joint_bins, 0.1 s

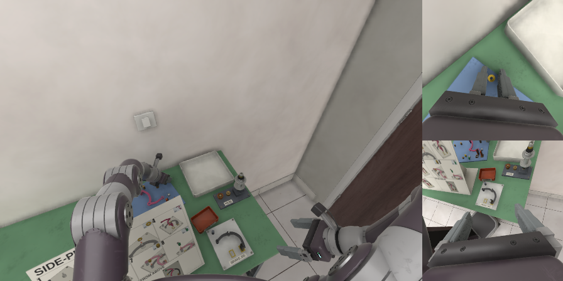R joints 53 5 37 132 63 44 15, 266 -233 256, 36 55 -75, 79 -61 -7, 94. L joints 11 68 38 37 57 21 93, 632 235 25, 45 -21 -87, -41 -91 1, 25. Torso joints 813. Base. Camera 24 1 892, 72 1 -70, 1 -100 0

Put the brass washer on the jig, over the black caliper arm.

128 128 128 128 128 128 128 255 128 128 127 130 126 126 129 1 128 128 128 128
